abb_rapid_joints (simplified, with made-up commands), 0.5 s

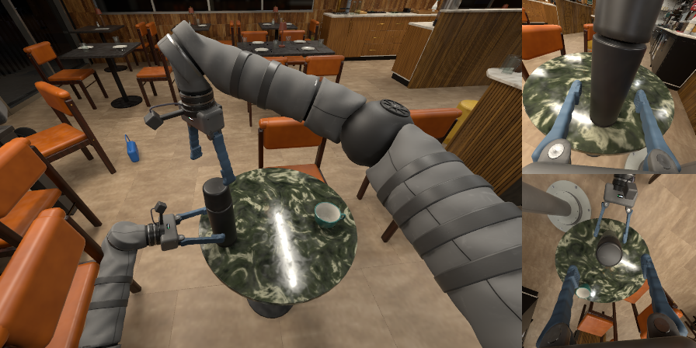R joints 96 -10 -77 66 -137 130 69, 502 156 339, 0 0 -100, 65 76 0, 124. L joints -2 12 14 105 -125 93 -98, 491 179 106, 45 -86 -26, -89 -47 0, 107. Camera 103 5 683, 74 5 -67, 7 -100 0
T_ROB_R: MoveAbsJ [95.9,-9.7,-76.8,65.5,-136.8,130.3,69.1], v10, fine, tool0;
T_ROB_R: g_MoveTo 124.0;
T_ROB_L: MoveAbsJ [-2.0,12.3,14.0,105.3,-124.6,93.3,-97.6], v10, fine, tool0;
T_ROB_L: g_MoveTo 107.0;

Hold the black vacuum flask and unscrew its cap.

T_ROB_R: MoveAbsJ [95.3,-9.8,-75.7,65.6,-138.9,131.6,125.0], v10, fine, tool0;
T_ROB_L: MoveAbsJ [-0.4,9.8,11.3,103.7,-126.8,91.1,-97.0], v80, fine, tool0;
T_ROB_L: g_MoveTo 67.0;
